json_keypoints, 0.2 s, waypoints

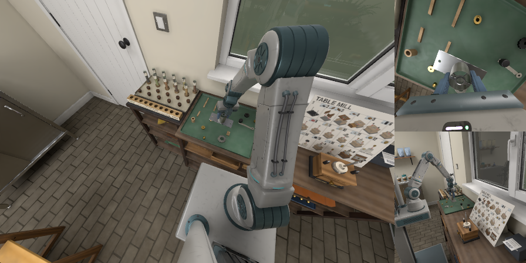R 491 196 109, 2 9 -100, 47 -88 -7, 47. Base. Camera -13 174 755, 47 18 -87, 35 -94 0
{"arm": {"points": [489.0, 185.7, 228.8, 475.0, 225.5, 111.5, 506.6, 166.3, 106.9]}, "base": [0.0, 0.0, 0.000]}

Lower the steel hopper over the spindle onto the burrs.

{"arm": {"points": [484.7, 138.9, 279.6, 472.4, 172.7, 161.7, 499.1, 122.6, 158.2]}}
